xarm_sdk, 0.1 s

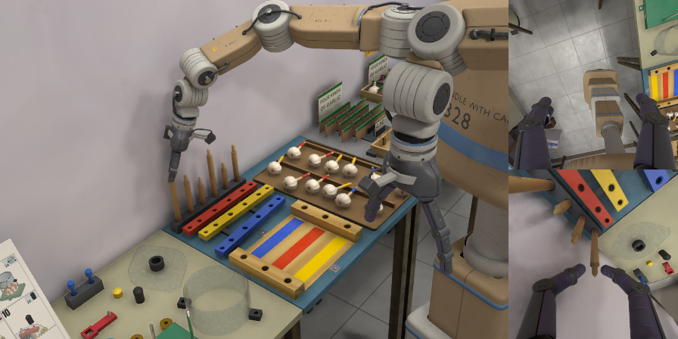R 441 -664 182, 29 -17 -94, 51 86 0, 22, tips 0 -20 146, 0 19 146. L 399 92 430, 0 0 -100, 0 -100 0, 126, tips 0 75 146, 0 -74 147. Base. Camera 917 537 994, -43 -72 -54, -82 56 -8
right.set_servo_cartesian([440.8, -663.5, 181.7, -179.9, 20.0, 149.5])
right.set_gripper_position(151)
right.move_thumb(0.0, -19.9, 145.8)
right.move_index(0.0, 19.2, 146.3)
left.set_servo_cartesian([399.2, 91.9, 429.6, -179.9, 0.1, 0.0])
left.set_gripper_position(850)
left.move_thumb(0.0, 74.6, 146.0)
left.move_index(0.0, -74.0, 146.6)
base.move(0.0, 0.0, 0.0)

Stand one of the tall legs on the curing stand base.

right.set_servo_cartesian([441.6, -664.0, 180.5, -180.0, 20.0, 149.5])
right.set_gripper_position(136)
right.move_thumb(0.0, -17.9, 145.8)
right.move_index(0.0, 17.2, 146.3)
left.set_servo_cartesian([399.4, 92.0, 429.6, -180.0, 0.0, 0.0])
base.move(0.0, -0.2, 0.0)
